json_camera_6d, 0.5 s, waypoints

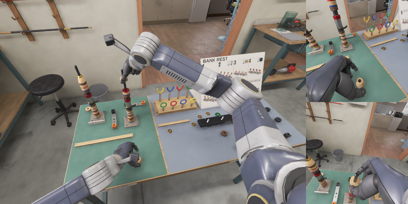R -122 -105 592, -47 60 65, 6 -71 70, 17, tips 16 23 124, 15 66 125, 7 44 66, -10 42 59, -21 41 53. L -69 239 611, 46 56 69, 20 69 -69, 34, tips 15 -13 125, 15 -81 126, 6 -44 74, -10 -40 66, -21 -39 59. Base. Head -12 45. Camera 651, 0 -70 -71
{"right": {"position": [-0.122, -0.105, 0.592], "rotation": [-0.883, -0.364, -0.296, 0.057, -0.709, 0.703], "gripper": 0.017, "thumb": [0.016, 0.023, 0.124], "index": [0.015, 0.066, 0.125], "middle": [0.007, 0.044, 0.066], "ring": [-0.010, 0.042, 0.059], "little": [-0.021, 0.041, 0.053]}, "left": {"position": [-0.069, 0.239, 0.611], "rotation": [0.865, -0.459, -0.205, 0.203, 0.692, -0.693], "gripper": 0.034, "thumb": [0.015, -0.013, 0.125], "index": [0.015, -0.081, 0.126], "middle": [0.006, -0.044, 0.074], "ring": [-0.010, -0.040, 0.066], "little": [-0.021, -0.039, 0.059]}, "base": [0.000, 0.000, 0.000], "head": [-0.208, 0.787]}

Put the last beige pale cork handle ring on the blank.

{"right": {"position": [-0.123, -0.065, 0.632], "rotation": [-0.882, -0.365, -0.298, 0.057, -0.710, 0.702], "gripper": 0.002, "thumb": [0.015, 0.029, 0.123], "index": [0.015, 0.061, 0.124], "middle": [0.007, 0.044, 0.067], "ring": [-0.010, 0.041, 0.059], "little": [-0.021, 0.041, 0.054]}, "left": {"position": [-0.069, 0.239, 0.611], "rotation": [0.864, -0.459, -0.205, 0.203, 0.692, -0.693], "gripper": 0.034, "thumb": [0.015, -0.013, 0.125], "index": [0.015, -0.081, 0.126], "middle": [0.007, -0.043, 0.074], "ring": [-0.010, -0.040, 0.066], "little": [-0.022, -0.039, 0.060]}, "base": [0.000, 0.000, 0.000], "head": [-0.208, 0.787]}
